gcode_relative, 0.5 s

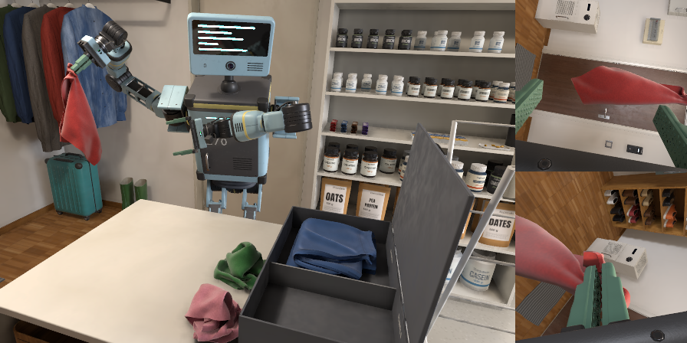R 287 -541 1366, 59 -50 -63, 61 -24 76, 4. L 306 -180 1128, 29 -94 -17, -8 -20 98, 110. Base. Camera 1526 240 1467, -94 -7 -35, -9 100 4

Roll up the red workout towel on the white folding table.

T1 G91 G1 X0.0 Y0.0 Z0.0 A0.0 B0.0 C0.0 S0.0
M100 (base) -27.2 -59.2 -9.4
